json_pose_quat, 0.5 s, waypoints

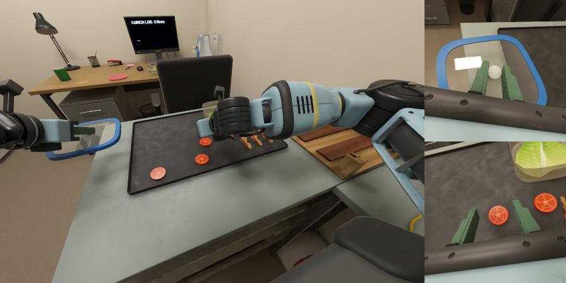R 620 -163 80, 75 4 -66, 5 -100 0, 58. L 680 191 131, 74 -31 -59, -38 -92 0, 22. Base. Head -22 41. Camera 240 -31 375, 70 -28 -66, -37 -93 0
{"right": {"position": [0.620, -0.163, 0.080], "rotation": [0.010, -0.910, -0.023, -0.414], "gripper": 0.058}, "left": {"position": [0.680, 0.191, 0.131], "rotation": [0.090, 0.875, -0.173, 0.442], "gripper": 0.022}, "base": [0.000, 0.000, 0.000], "head": [-0.376, 0.717]}

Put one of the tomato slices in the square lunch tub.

{"right": {"position": [0.636, -0.160, 0.030], "rotation": [0.010, -0.910, -0.024, -0.413]}, "left": {"position": [0.680, 0.190, 0.131], "gripper": 0.014}}
